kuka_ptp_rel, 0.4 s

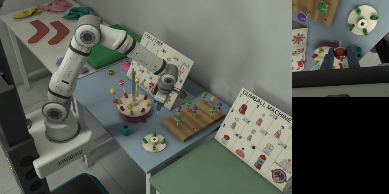R joints 36 21 108 15 59 -163, 462 -231 197, 3 26 -96, -88 -45 -15, 28. Torso joints 469. Base. Camera -301 -1086 1191, 48 60 -64, 78 -62 0

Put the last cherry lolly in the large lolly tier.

PTP_REL {A1 -4.65, A2 -0.55, A3 6.03, A4 7.89, A5 -0.92, A6 2.01}
GRIP(22.0)
